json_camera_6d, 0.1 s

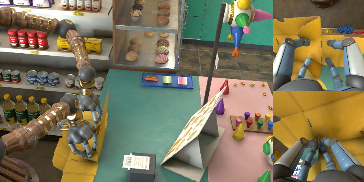R -220 294 1519, 22 85 48, 88 -39 27, 1, tips 0 -10 177, 11 2 178, 1 11 177, -10 -1 177. L -255 174 1689, -5 92 38, -64 -33 70, 85, tips 0 52 179, 52 0 178, 1 -53 179, -52 0 179. Base. Camera 1140, 3 -83 -56
{"right": {"position": [-0.220, 0.294, 1.519], "rotation": [-0.414, -0.361, 0.836, 0.882, -0.385, 0.271], "gripper": 0.001, "thumb": [0.000, -0.010, 0.177], "index": [0.011, 0.002, 0.178], "middle": [0.001, 0.011, 0.177], "ring": [-0.010, -0.001, 0.177]}, "left": {"position": [-0.255, 0.174, 1.689], "rotation": [-0.769, 0.208, -0.605, -0.637, -0.326, 0.698], "gripper": 0.085, "thumb": [0.000, 0.052, 0.179], "index": [0.052, 0.000, 0.178], "middle": [0.001, -0.053, 0.179], "ring": [-0.052, 0.000, 0.179]}, "base": [0.000, 0.000, 0.000]}

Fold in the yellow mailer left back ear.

{"right": {"position": [-0.221, 0.304, 1.525], "rotation": [-0.415, -0.372, 0.830, 0.888, -0.364, 0.281], "gripper": 0.000, "thumb": [0.001, 0.013, 0.161], "index": [-0.025, 0.001, 0.151], "middle": [0.000, -0.022, 0.152], "ring": [0.023, 0.000, 0.152]}, "left": {"position": [-0.252, 0.170, 1.695], "rotation": [-0.763, 0.203, -0.614, -0.645, -0.316, 0.696], "gripper": 0.085, "thumb": [0.000, 0.052, 0.178], "index": [0.053, 0.000, 0.178], "middle": [-0.002, -0.052, 0.179], "ring": [-0.052, 0.000, 0.179]}, "base": [0.000, 0.000, 0.000]}
